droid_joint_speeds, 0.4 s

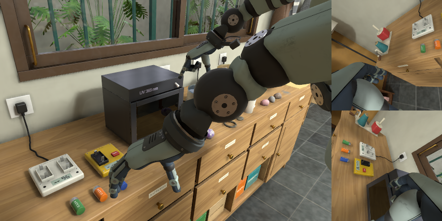R joints 155 -13 -63 120 -59 -14 -14, 429 -364 1166, 0 0 -100, 100 0 0, 61, tips 13 -11 103, 13 89 104, 5 37 67, -9 34 58. L joints 148 7 39 106 39 -9 3, 535 77 1115, 0 0 -100, -100 0 0, 81, tips 13 10 103, 18 -89 104, 3 -89 105, -11 -90 102. Torso joints 774. Camera 501 370 1405, 2 -89 -45, -100 -5 4

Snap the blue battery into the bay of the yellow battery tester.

[-0.06, -0.09, 0.12, -0.04, 0.02, 0.10, 0.06, 0.35, 0.000, 0.017, 0.002, -0.002, -0.018, 0.002, 0.001, 0.000, -0.008, 0.000, 0.000, -0.004, 0.00, 0.00, 0.00, 0.00, 0.00, 0.00, 0.00, 0.00, 0.000, 0.000, 0.000, 0.000, 0.000, 0.000, 0.000, 0.000, 0.000, 0.000, 0.000, 0.000, 0.000]
